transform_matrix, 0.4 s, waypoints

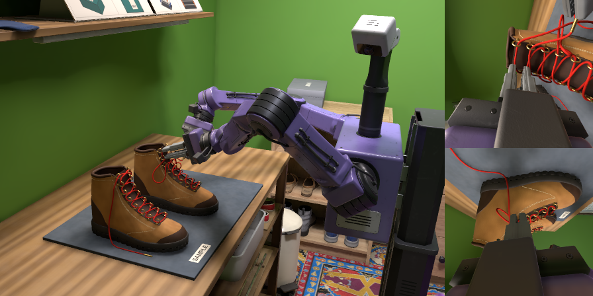R 607 3 154, 16 62 -77, -98 0 -20, 4. L 620 113 196, 94 4 -34, -34 -1 -94, 12. Base. Camera 58 1267 671, 30 -89 -34, -94 -33 4
right matrix: 0.128 -0.979 0.159 0.607 -0.788 -0.003 0.616 0.003 -0.602 -0.204 -0.772 0.154; gripper: 0.004
left matrix: 0.046 -0.337 0.940 0.620 -0.999 -0.014 0.044 0.113 -0.002 -0.941 -0.337 0.196; gripper: 0.012
base: 0.000 0.000 0.000

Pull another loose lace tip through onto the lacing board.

right matrix: -0.282 -0.953 0.114 0.591 -0.882 0.304 0.360 -0.105 -0.378 0.001 -0.926 0.067; gripper: 0.006
left matrix: 0.046 -0.337 0.940 0.620 -0.999 -0.015 0.044 0.113 -0.001 -0.941 -0.337 0.196; gripper: 0.013
